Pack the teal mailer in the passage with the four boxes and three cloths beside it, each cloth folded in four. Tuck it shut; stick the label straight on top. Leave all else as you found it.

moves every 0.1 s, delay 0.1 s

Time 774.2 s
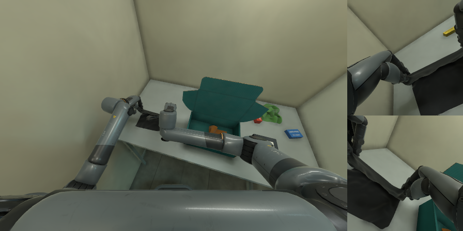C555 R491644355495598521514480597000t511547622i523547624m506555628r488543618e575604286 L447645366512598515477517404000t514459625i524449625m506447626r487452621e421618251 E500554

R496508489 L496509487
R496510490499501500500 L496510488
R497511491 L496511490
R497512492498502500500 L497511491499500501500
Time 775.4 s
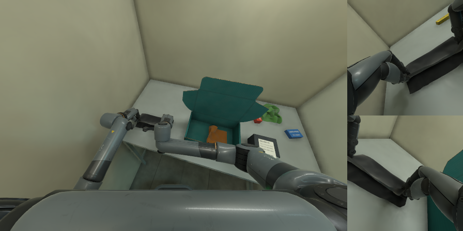C555 R487658344496599515520486597000t511547622i523547624m506555628r488543618e570609281 L442659354510599512477515404000t514459625i524449625m506447626r487452621e420619237 E500554

R499505498 L499504497
R500502499
hold
hold
hold
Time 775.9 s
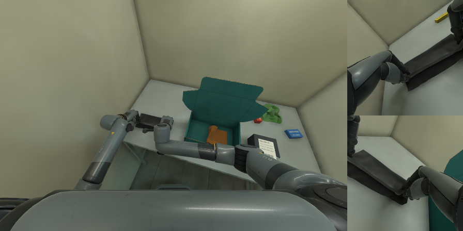C555 R487660343496599515520486597000t511547622i523547624m506555628r488543618e569609280 L442661352510599512477514404000t514459625i524449625m506447626r487452621e420619236 E500554

R499502498504501499500 L500502498505500500500
R499503496508501498500 L499504496509499499500
R498504495510500497500 L499505494510499499500
R498504495510500496500 L498504494510499499500
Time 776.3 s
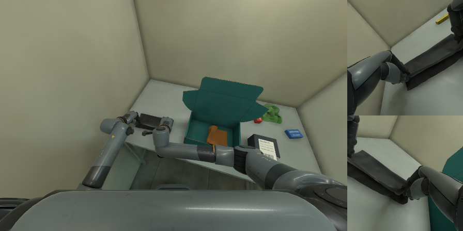C555 R487661343498597522520478596000t511547622i523547624m506555628r488543618e568610280 L442662352511597520478522405000t514459625i524449625m506447626r487452621e421619232 E500554

R499505496510501496500 L499504495511500499500
R499505496510501497500 L499505496511500498500
R499505496510500497500 L499506495510500498500
R499504496509500497500e495500501 L498505495510499499500
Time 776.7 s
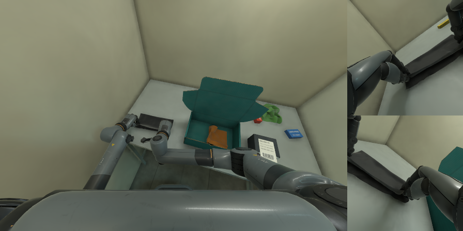C555 R486663341503593537519463591000t511547622i523547624m506555628r488543618e566611278 L442664350513593535479537410000t514459625i524449625m506447626r487452621e423619225 E500554

R499502497506500498500 L499502497
L500501499502500500500
hold
hold
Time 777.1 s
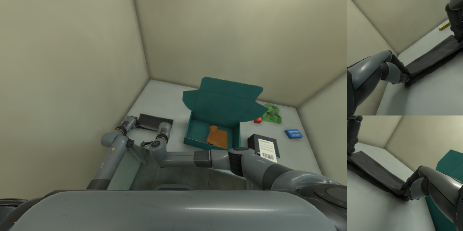C555 R486664341505590544518456588000t511547622i523547624m506555628r488543618e565611279 L441665349513590542479544413000t514459625i524450625m506448626r487452621e424618221 E500554

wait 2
Rt509528485i499484492m500485492r500502501 L500499499t504484494i499509496m500505497r500499500
R500499499t507516493i499492496m500488494r500505501 Lt503490497i500505498m500503498r500498500
R500499498t505497500i501506500m500502499r499511502 L499499498t503502499i501493501m500497499r499492500
R500499498t505495501i500505501m500496497r499508502 L499499498t503500499i500498499m500500499r500496500
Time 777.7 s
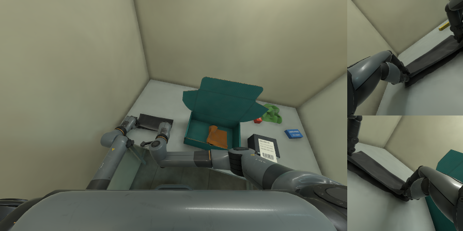C555 R486663341505590543518456588000t511546622i523547624m506555628r488544619e565611279 L441664349513590542479544412000t514459624i524449625m506447625r487452621e423618221 E500554

R500499498t506489502i501511501m500502497r499511501 L499499498t503506499i501493499m500495499r499492500
R499499498t507492502i501507501m500497496r500505501 L500499498t502503499i500498499m500499500r500498500
R499499499t505489500i501510499m500505497r499508500 L500499498t501508499i501492499m500494500r499493500
R499499499t501489500i501510500m500510500r499509500 L500498498t500510500i501490500m500490500r499491500
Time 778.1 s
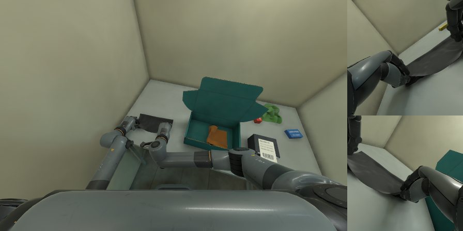C555 R486663340505590543518456588002t517537624i524556625m506556625r487556621e565612278 L441664348513590542479544412003t517463623i524443624m506444624r487444621e423618220 E500554

R500499499t499491500i501509500m500511501r499509500 Lt499510500m500489500r499491500
Rt498495500r499507500 Lt499506501r499493500
Li500498501
R500499499m500501500 Lt500502500i500498500r500497500
